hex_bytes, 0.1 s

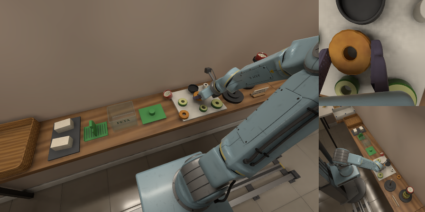R 232 522 514, -35 82 45, 78 0 62, 55. Base. Camera 573, 0 78 63, 100 0 0

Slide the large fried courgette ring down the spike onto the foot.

81286D72F7C87FF84E3CD800800800
